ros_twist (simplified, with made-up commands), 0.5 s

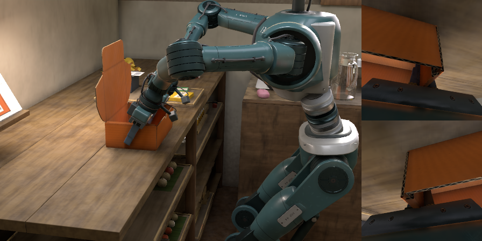R 509 -49 24, 44 2 -90, -3 100 1, 9. L 506 191 30, 47 2 -88, -4 100 0, 9. Base. Camera 32 1606 552, 21 -93 -30, -98 -22 1

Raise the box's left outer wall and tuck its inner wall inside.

right_twist: {linear: {x: 0.000, y: 0.000, z: 0.000}, angular: {x: 0.00, y: 0.00, z: 0.00}}
right_gripper: {position: 0.008}
left_twist: {linear: {x: 0.001, y: 0.002, z: -0.028}, angular: {x: 0.00, y: 0.00, z: 0.00}}
left_gripper: {position: 0.008}
cmd_vel: {linear: {x: 0.000, y: 0.000}, angular: {z: 0.000}}
